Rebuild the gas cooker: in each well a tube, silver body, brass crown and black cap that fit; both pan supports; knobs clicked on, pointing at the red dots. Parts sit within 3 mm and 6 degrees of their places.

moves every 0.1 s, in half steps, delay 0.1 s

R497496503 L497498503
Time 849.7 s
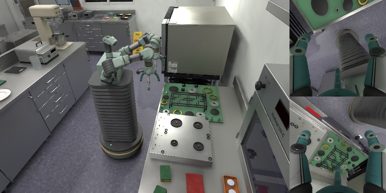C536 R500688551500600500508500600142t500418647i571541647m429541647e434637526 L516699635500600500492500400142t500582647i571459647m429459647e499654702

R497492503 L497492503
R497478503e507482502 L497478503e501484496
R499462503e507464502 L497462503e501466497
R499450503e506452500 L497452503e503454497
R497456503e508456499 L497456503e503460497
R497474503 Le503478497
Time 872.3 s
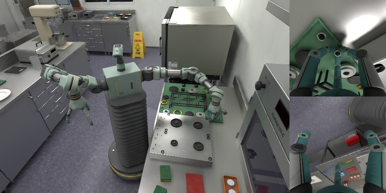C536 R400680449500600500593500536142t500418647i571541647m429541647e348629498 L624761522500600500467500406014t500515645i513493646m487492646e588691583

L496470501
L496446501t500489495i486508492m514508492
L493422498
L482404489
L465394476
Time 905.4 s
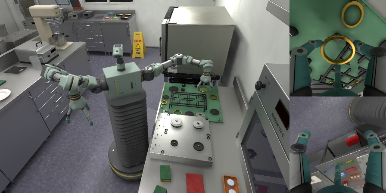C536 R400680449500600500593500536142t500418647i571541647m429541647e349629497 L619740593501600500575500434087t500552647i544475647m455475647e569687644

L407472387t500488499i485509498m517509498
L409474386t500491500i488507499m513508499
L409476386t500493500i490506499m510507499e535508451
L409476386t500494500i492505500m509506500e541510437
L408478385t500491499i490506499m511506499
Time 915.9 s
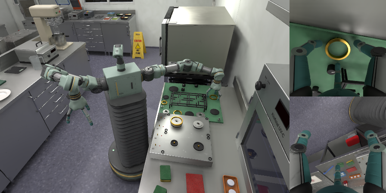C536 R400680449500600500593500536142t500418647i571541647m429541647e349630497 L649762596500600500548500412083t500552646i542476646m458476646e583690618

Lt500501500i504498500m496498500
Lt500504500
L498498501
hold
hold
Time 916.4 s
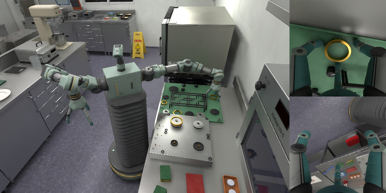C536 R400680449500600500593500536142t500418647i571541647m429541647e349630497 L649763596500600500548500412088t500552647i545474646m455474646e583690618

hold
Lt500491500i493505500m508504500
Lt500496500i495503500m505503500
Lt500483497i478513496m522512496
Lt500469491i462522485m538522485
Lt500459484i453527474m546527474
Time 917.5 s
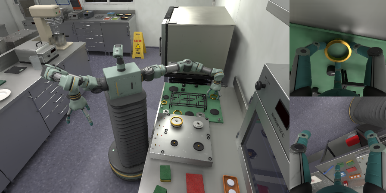C536 R400680449500600500593500536142t500418647i571541647m429541647e349630497 L649760596500600500548500412065t500542646i535479646m466480645e583690619

L491400490t500482496i477514493m522512494
L483384480t500483496i478513493m521512494
L473378462i479512494m520512494
L461384443t500484496i480512494m519511494
L450400424t500485496m518511494
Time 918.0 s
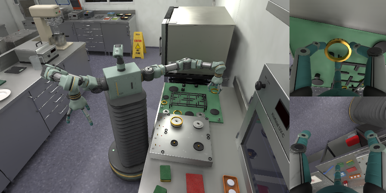C536 R400680449500600500593500536142t500418647i571541647m429541647e349630497 L646738591500600500548500412066t500542646i536479646m465480646e582687621

L440420406t500485497i481511495m518510495
L435440395
L430458388
L428470387
L425480383t500486497m517510495
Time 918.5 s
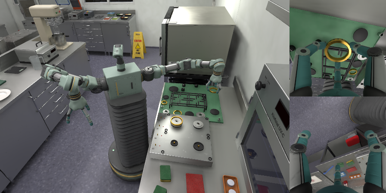C536 R400680449500600500593500536142t500418647i571541647m429541647e349630497 L633726569500600500548500412066t500542646i536479646m466480646e584686616

L425488383
L425494383
L425498383e516506432
Re501496497 L425502383e514506426
L427504383e514508420
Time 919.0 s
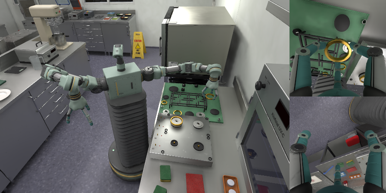C536 R400680449500600500593500536142t500418647i571541647m429541647e348629497 L617725542500600500548500412066t500542646i536479646m465480646e587688604

Re504500499 L427506383e510506415
L427508383e511508408
Re506502498 L425510383e504500406
L425512385e500502403
L425514385e497504398
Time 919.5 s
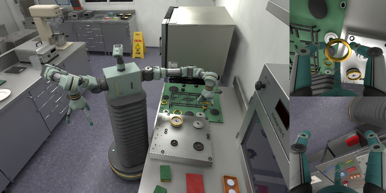C536 R400680449500600500593500536142t500418647i571541647m429541647e349629498 L602728518500600500548500412066t500542646i536479646m465480646e589689586

L428516387
L432520392
L440522404e485506408
L449522420e484506423
L460522439
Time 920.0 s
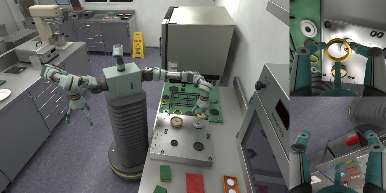C536 R400680449500600500593500536142t500418647i571541647m429541647e348629498 L590733497500600500548500412066t500542646i536479646m465480646e586690567

L473522460
L483520480
hold
hold
hold
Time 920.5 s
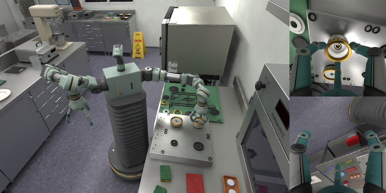C536 R400680449500600500593500536142t500418647i571541647m429541647e348629498 L587736493500600500548500412066t500542646i536479646m465480646e585692562

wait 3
L501496502
hold
hold
L499496503
hold
hold
L497508503
L495518504
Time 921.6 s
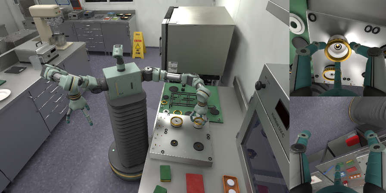C536 R400680449500600500593500536142t500418647i571541647m429541647e348629498 L588736493500600500548500412066t500542646i536479646m465480646e585692562

L495528504
L497526503
L499522503
L499514503
L499508503
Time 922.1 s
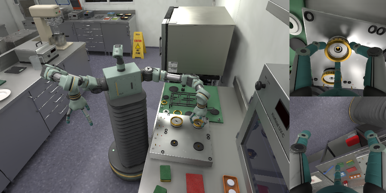C536 R400680449500600500593500536142t500418647i571541647m429541647e348629498 L587742493500600500548500412066t500542646i536479646m465480646e585695563

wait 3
Lt500493499i491506498m509505498
Lt500499500i500500501m501500500
Lt500501500i501499500m499499500
Lt500503500i502499500m498499500
Lt500503500i503498500m497498500
Lt500508500i507496500m492495500
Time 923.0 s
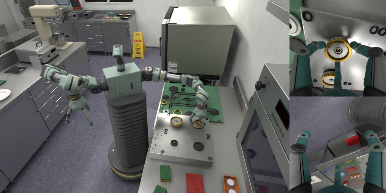C536 R400680449500600500593500536142t500418647i571541647m429541647e348629498 L587743493500600500548500412072t500545646i538478646m463478646e585696563

Lt500508500i508495500m491495500
hold
Lm496498500
hold
L499496503
L499492503
L499482503
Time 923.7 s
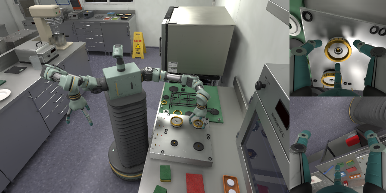C536 R400680449500600500593500536142t500418647i571541647m429541647e348629498 L587743493500600500548500412090t500553646i546473646m454473646e585696563

L499464503
L511450513
L527442531
L552450557500498500500
L572470582500496500500
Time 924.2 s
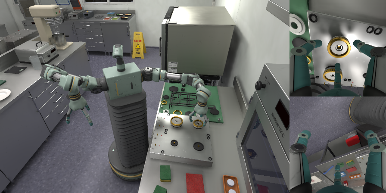C536 R399680449500600500593500536142t500418647i571541647m429541647e348629498 L590735496500600500548500412090t500553646i546473646m454473646e586691566

L587492596
L594508604500496500500
L596518604500496500500
L596524604500494500500
L594528602
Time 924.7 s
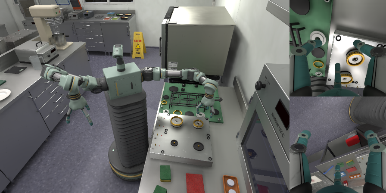C536 R400680449500600500593500536142t500418647i571541647m429541647e348629498 L610736517500600500551500414090t500553646i546473646m454473646e589690583

L594532602499494498500
L591534601
L588536598499496498500
L578536586500496500500
L566538573
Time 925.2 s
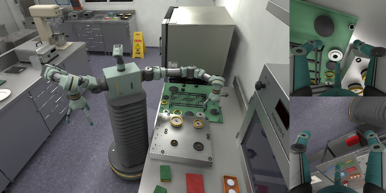C536 R400680449500600500593500536142t500418647i571541647m429541647e349629498 L629743537500600499553500415090t500553646i546473646m454473646e588691595

L547536554
L530532534
L514524519
hold
hold
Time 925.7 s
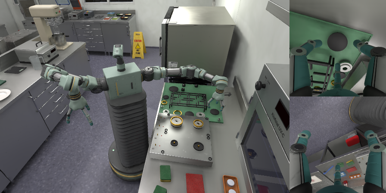C536 R400680449500600500593500536142t500418647i571541647m429541647e349629498 L636750545500600500554500416090t500553646i546473646m454473646e588692597

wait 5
L496496499
hold
hold
hold
hold
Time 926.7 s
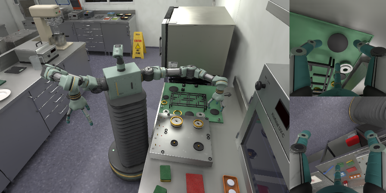C536 R400680449500600500593500536142t500418647i571541647m429541647e349629498 L636750545500600500554500416090t500553646i546473646m454473646e588692597

L496508501
L497520503
L497532503
L498536501501500497500
L498538501
L498536501
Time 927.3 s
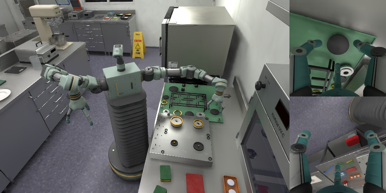C536 R400680449500600500593500536142t500418647i571541647m429541647e349629498 L636756545500600500554500416090t500553646i546473646m454473646e588694597

L496530501
L496526501
L496520501
L499514503
L499506503
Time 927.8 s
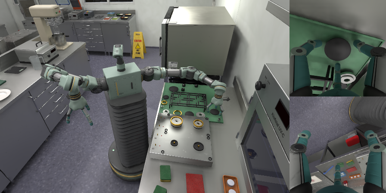C536 R400680449500600500593500536142t500418647i571541647m429541647e349629498 L636762545501600501554500416090t500553646i546473646m454473646e588696596

hold
hold
Lt500495500i496502500m504502500
Lt500488500i490506500m510506500
Lt500490499i487508499m513508499
L498498501t500477495i470517492m531518492
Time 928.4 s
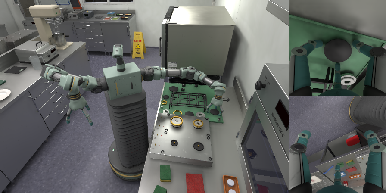C536 R400680449500600500593500536142t500418647i571541647m429541647e349629498 L636763545500600500554500416079t500546646i541476647m457475646e588696596

Lt500465487i458524479m543525479
Lt500465487i459524479m540523480
L496494501t500470490i464522483m535520484
L496480501t500475493i469519487m531517488
L496462499t500479495i473518490m527515491
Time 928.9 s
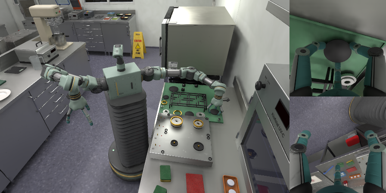C536 R400680449500600500593500536142t500418647i571541647m429541647e349629498 L636763545501600501554500416067t500542645i536478646m464480645e588696596

L485442486t500481496i476516492m524513493
L468430472t500482496i477515492m523512493
L446426450t500482496i478514493m521512494
L432426433
L422430420i479514493
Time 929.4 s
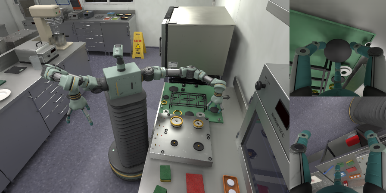C536 R400680449500600500593500536142t500418647i571541647m429541647e348629498 L631752540501600500554500416068t500543646i537479646m464479646e588693596

L416436416
L413440412
L413444412
L411444411
L411448411
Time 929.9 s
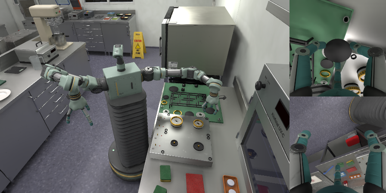C536 R400680449500600500593500536142t500418647i571541647m429541647e349629498 L614740522501600501554500416068t500543646i537480646m464479646e589691585

L410450409
L410454409
L413462412
L417472419
L430490432
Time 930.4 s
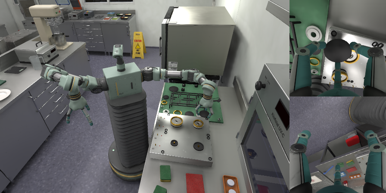C536 R400680449500600500593500536142t500418647i571541647m429541647e348629498 L597731503501600501554500416068t500543646i537480646m464479646e587688569

L443508447
L462520466
L479524481
L492516494
hold
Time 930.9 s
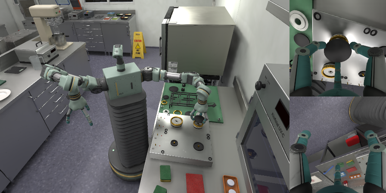C536 R400680449500600500593500536142t500418647i571541647m429541647e348629498 L587734493501600501554500416068t500543646i537480646m464479646e585690562

L499500503
Lt500482496i479515493m520513494
hold
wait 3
L499496504
hold
